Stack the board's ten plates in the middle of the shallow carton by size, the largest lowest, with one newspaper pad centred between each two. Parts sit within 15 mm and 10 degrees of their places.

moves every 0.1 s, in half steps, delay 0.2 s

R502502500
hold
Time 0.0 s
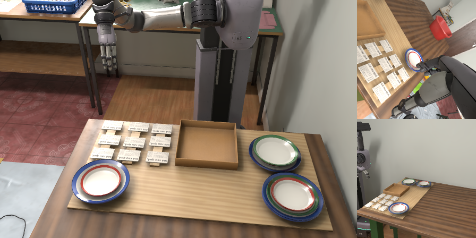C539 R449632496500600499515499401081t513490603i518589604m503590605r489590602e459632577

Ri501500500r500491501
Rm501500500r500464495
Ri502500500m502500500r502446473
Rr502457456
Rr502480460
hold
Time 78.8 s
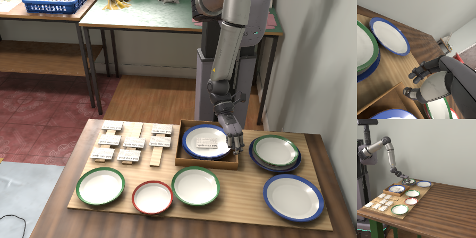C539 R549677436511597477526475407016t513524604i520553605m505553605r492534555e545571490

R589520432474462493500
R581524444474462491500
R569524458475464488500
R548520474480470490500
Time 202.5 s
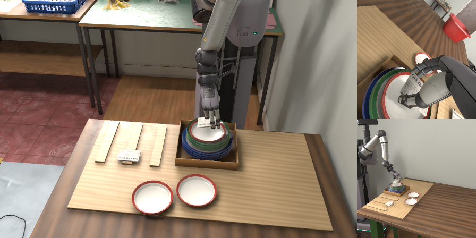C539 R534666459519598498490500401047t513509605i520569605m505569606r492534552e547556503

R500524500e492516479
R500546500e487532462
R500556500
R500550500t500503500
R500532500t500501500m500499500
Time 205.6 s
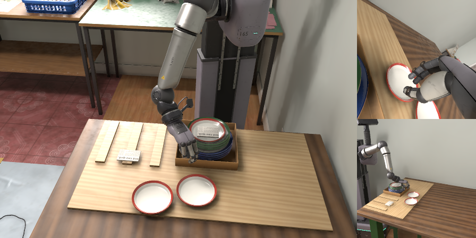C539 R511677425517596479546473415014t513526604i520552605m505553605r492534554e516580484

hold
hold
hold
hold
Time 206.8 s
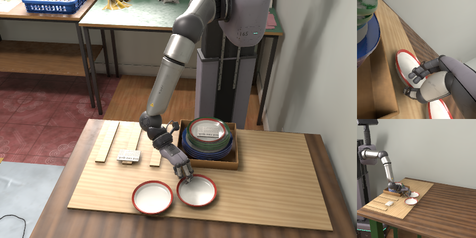C539 R508692420521594473559466427016t513525604i520553606m505554605r492534556e510599481

R507504495t499500500i500493499m500495500
Rt500498500i500494500m500495500
Rm500495500
Rt500501500i499499499m500499499
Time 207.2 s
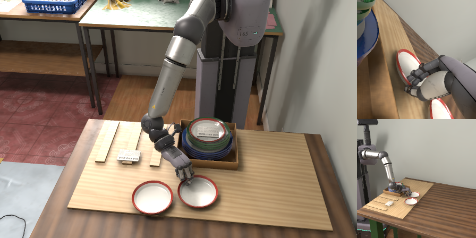C539 R509692419522594473558466427005t513529604i520545605m505547605r492534556e511601481

Rt500507498i498497498m500498498r500500499
Rt501514496i498494497m500495497r500500497
Rt502518493i498494496m500493496
hold
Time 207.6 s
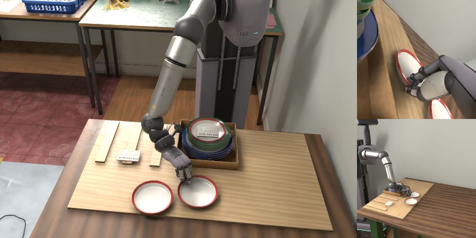C539 R509692419522594473558466427001t513529604i519542605m505544604r492534555e511601481

Rt502518493i498492496m499494497r500500498
Rt502517494i498491496r500500498
Rm499493497r500500498
Rr500500498
R500498500493498495500
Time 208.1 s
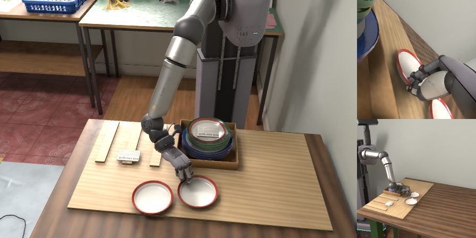C539 R509692419522594473559466427000t512531604i519542605m505543604r492534551e511601481

R500492500481498485500r500501498
R500484502471500477500
R500474502464500470500
R502466500461500469500i499491497m498492496r500501498
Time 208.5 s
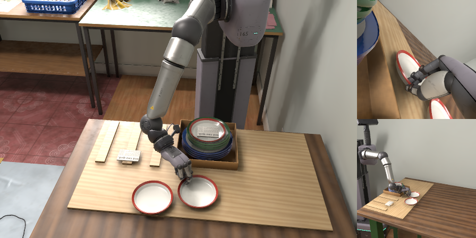C539 R509691418526591468557459429000t512531604i518542605m506543604r492534549e509602481

R505460495461500469500
R504452497466500472500
R500446502473500477500
R499444516481500485500
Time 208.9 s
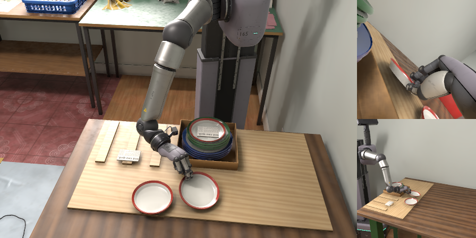C539 R510685417540576450548435441000t512533604i520543606m504544605r492535547e503605483

R504446534
R511444557
R518440582
R522436602
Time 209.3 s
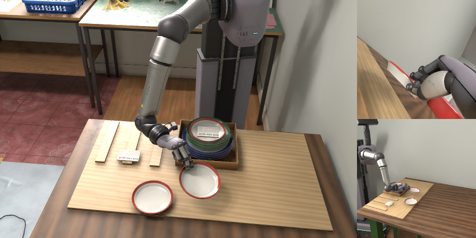C539 R510676420546567442542426448000t512533604i520543606m503543605r492535547e499601485

R524440615
R526446621
R528454625
R529462627
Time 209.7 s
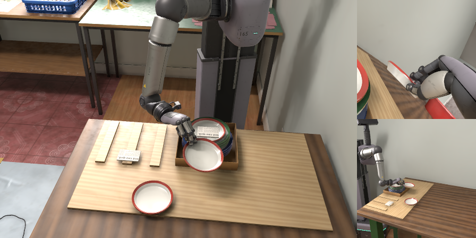C539 R513665437546567442542426448000t512533604i520543606m503544605r492535547e498586488

R529472631t501514494m501491494r500501500
R525484619
R521496600
R515502568
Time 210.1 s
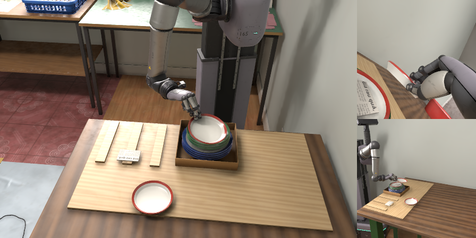C539 R518659458546567442542426448000t512533603i520543606m504543605r492536547e497576493

R510504539
hold
hold
hold
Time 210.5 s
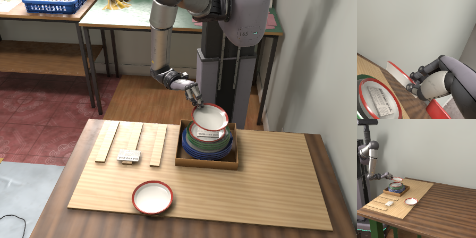C539 R520659469546567442542426448000t512533603i520542606m504543605r492536547e496575494

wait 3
R502504502
hold
hold
Rt502514495m500490494
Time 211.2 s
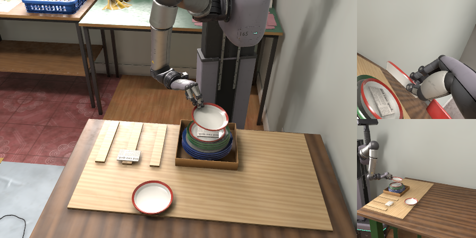C539 R520659469546567442542426448000t512533603i520542606m504543605r492536547e496575494

hold
hold
R500520502
R501540504
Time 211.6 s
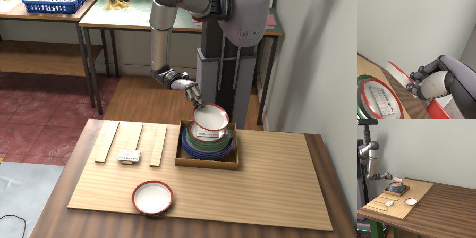C539 R520659469546567442542426448000t512532603i520542606m506543605r492536547e496576494

R499552504
R501550504500498500500
R500542502510498508500
R502534500520500517500
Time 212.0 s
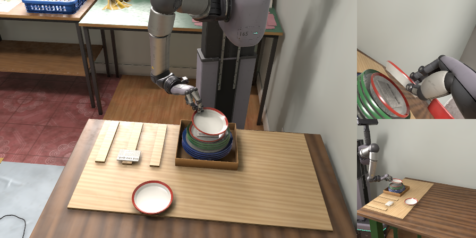C539 R520665470546567442542426448000t512532604i520542606m506543605r492536547e494581493

R504522499529500523500
R504514499532500526500t502514495m498489493
R504508499534500526500
R504508497534500528500t502511496i498494497m499492495
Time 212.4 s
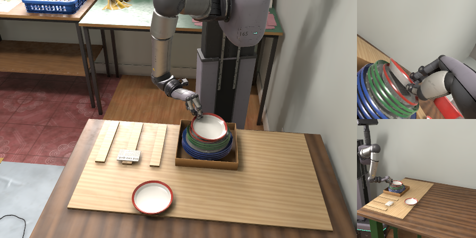C539 R520670470541577450548436440000t512532604i520542606m506543604r492536547e496582491

R504506497534500528500t500504499i499498499m499498499
R504504497532500526500t499500500i500501501m500502501
R502502498522502518500t499499500i500502501m500503501
Rt500498499i500504500m500504500
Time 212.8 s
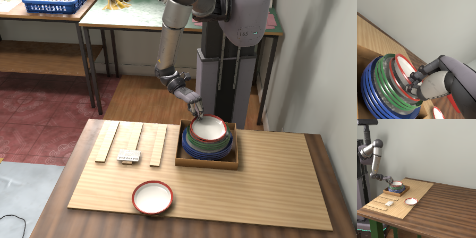C539 R520672470527590467557457430000t513530604i520542605m506542604r492536547e507573490

Rt500497499i500505500m500505500
Rt500493499i500510499m499508500r500499504
Rt500493500i500509499m499507501
Rt500494501i500508500r500499504
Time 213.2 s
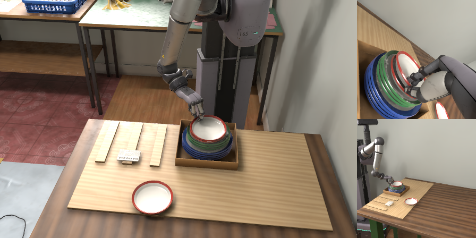C539 R520672470522594473559466427006t512527604i519545606m506547604r492536547e514569490

Rt500500501i501504500r500499504
Rt500503501m500501500r500499504
R500502500i500500499
R498504500t500503500r500499502
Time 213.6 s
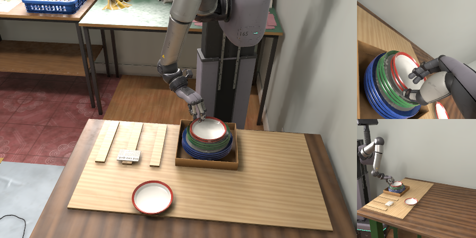C539 R520672470522594473559466427019t512521605i520554606m505553605r492535553e514569490

R493506505
R488504512
R489488514
R489472508500502502500t500496500i500504500m500504500
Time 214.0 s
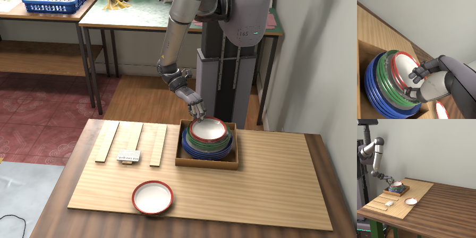C539 R520672470522594473559465427016t512525605i520554605m505554605r492534555e514569490

R477466494505514505500t500488500i500512500m500513500
R457474478512528508500t500480500i500520500m500520500
R427488459514540510500t500482500i500518500m500518500
R404500445516544509500
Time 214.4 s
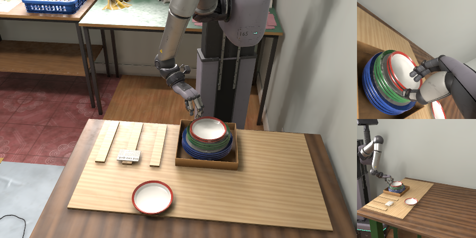C539 R516668471519595474556467424031t512518605i520561605m505561605r492534555e514566492

R390514438518546509500m500504500
R384526437518546509500
R386538437518546509500
R386546438518546507500
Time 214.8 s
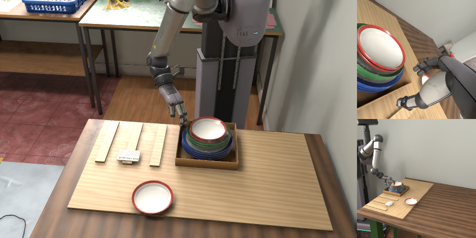C539 R500668462509598480537478410060t512503605i520576605m505575605r492534555e515564494

R390554438519546504500
R395558441519546504500
R411556450519546504500
R434546462519542502500
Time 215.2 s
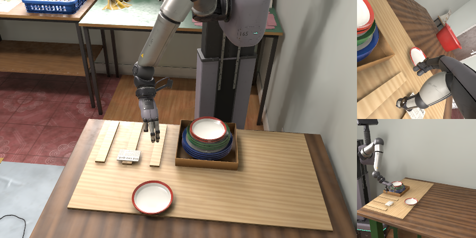C539 R481676452502599490513490401060t512503605i520576605m505576605r492534555e511571490

R461530477513530502500
hold
R495508497502506502500
R500502500
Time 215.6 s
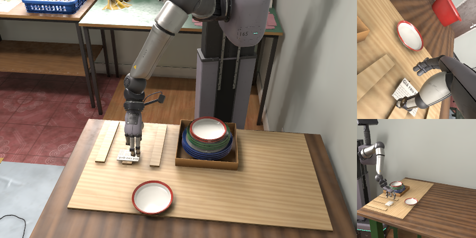C539 R470683446500600499491500400060t512503605i520576605m505576605r492534555e508578487

hold
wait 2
R500526502
R500548500
R498558502
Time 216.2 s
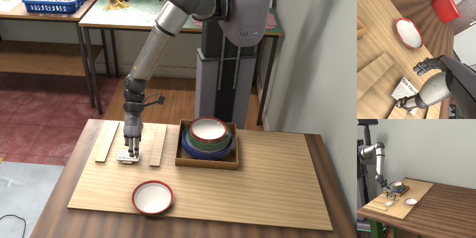C539 R470683446500600500490500401060t512503605i520576605m505576605r492534555e508579487

R496550503t500502500i500496500m500496500
R496530503t500509500i500495500m500495500
Ri500495500m500495500
R500506500t500503500i500495500m500495500
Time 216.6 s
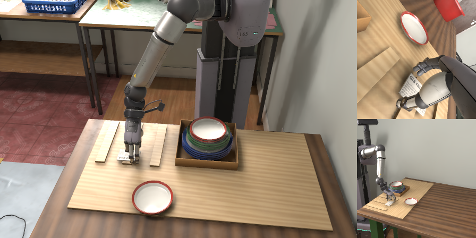C539 R469691446500600500490500401059t512503605i520575605m505575605r492534555e506585485

Rt500502500i500495500m500495500
Ri500499500m499499500
Rt501503500r500501498
Rt501504500r500500498
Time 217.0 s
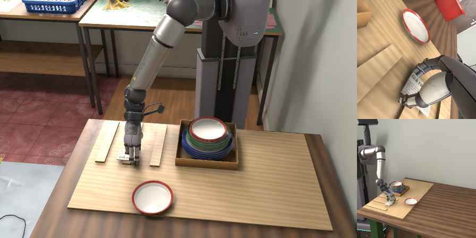C539 R469692446500600500490500401048t512509605i520569605m506570605r492534555e506587485

Ri500499500r500500498
R500498500m500499500r500500498
R500490500
R500474500
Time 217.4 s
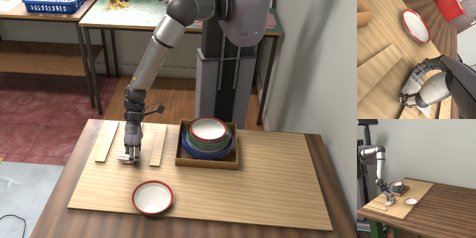C539 R469692446500600500490500401048t513510605i520570605m506570605r492534553e506587485

R500454500t500503499
R511440502
R525436505
R551432511i500497500m500498500
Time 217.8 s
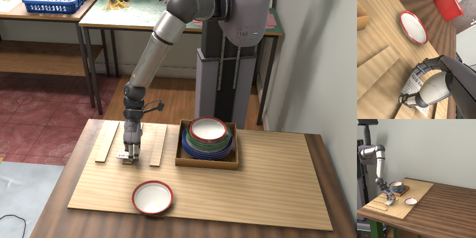C539 R469689446500600500490500401048t513510605i520570605m506570605r492534552e506584486

R578424515
R602422521
R619426524500500498500
R627440526501500494500e598432542
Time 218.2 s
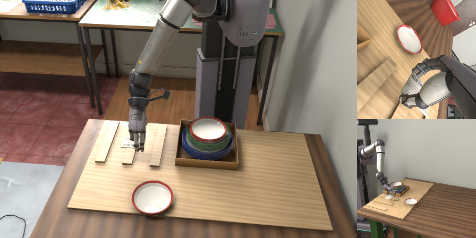C539 R476677447500600500490500401047t513510604i520570605m506570605r492534552e512572489

R632452528500500490500e592442545
R636464529499500486500
R638472528499500486500
R638482528499500484500
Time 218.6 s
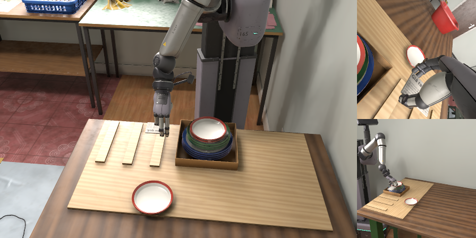C539 R496666451502600499490500401047t513510604i520569605m506570605r492534552e529560496

R640494528499500484500
R627504526499500484500e557488530
R604514523499500484500e536496516
R570516515499500486500
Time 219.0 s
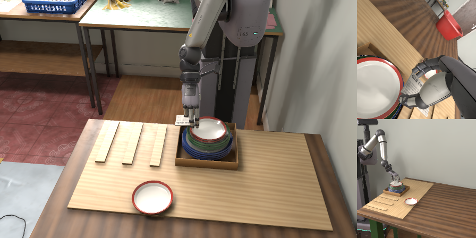C539 R520662456511599498489500401047t513510604i520569605m506570605r492534552e542554503

R536514509
hold
hold
hold
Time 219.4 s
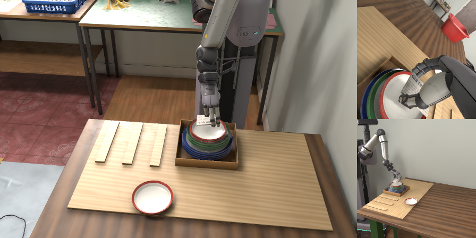C539 R534663459518598498489500401047t513510604i520569605m506570605r492534552e547554505

hold
R502526500e496516480
R502548502e492532461
R502558502
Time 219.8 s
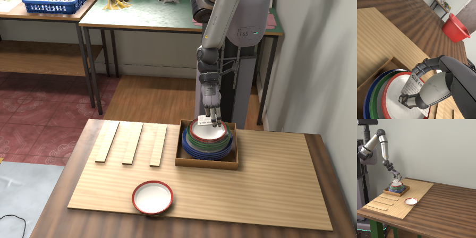C539 R534664459519598498489500401047t513510604i520569605m506570605r492534552e547554505

R500550500i500499500
R500532500t500501500m500499500
R500518500t500499500i500501500m500501500
Rt500498500i500502500m500502500
